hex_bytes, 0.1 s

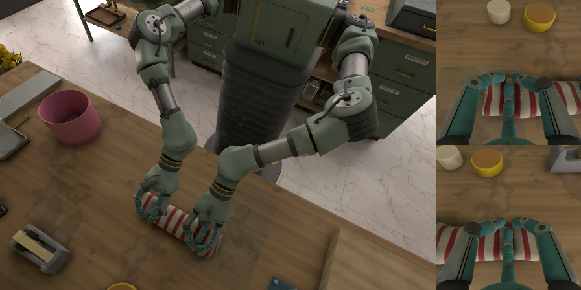R -141 672 206, -34 69 -64, -60 37 72, 14, tips 0 -15 146, 13 8 146, -13 7 148. L -5 672 133, -35 69 -63, -92 -37 11, 14, tips 0 15 146, 13 -8 146, -13 -7 147. Base. Camera 1619, 6 83 55, 100 -7 0

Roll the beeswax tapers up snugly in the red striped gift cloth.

8157F0839800800800D3C80080080080080080080080080082481483A800800800D84800800800800800800800800800800800800
